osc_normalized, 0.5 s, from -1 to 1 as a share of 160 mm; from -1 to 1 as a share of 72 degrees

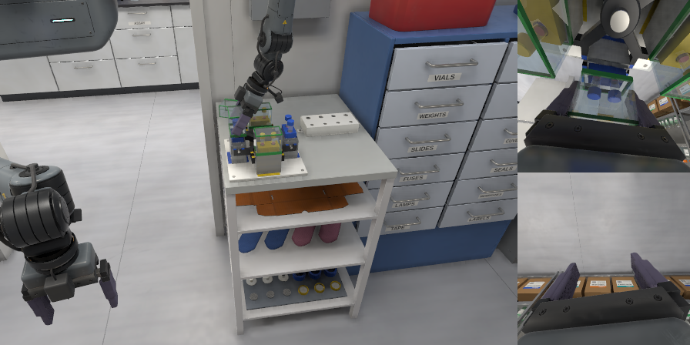R 463 14 132, 0 0 -100, 0 100 0, 94. L -75 435 138, -8 -49 -87, 99 -17 0, 83. Base. Camera 904 200 679, -77 24 -59, 31 95 -1

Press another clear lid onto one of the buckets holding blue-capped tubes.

[0.000, 0.000, 0.000, 0.000, 0.000, 0.000, -1.00, -0.005, -0.012, -0.094, 0.000, 0.000, 0.000, -0.56, 0.000, 0.000, 0.000]
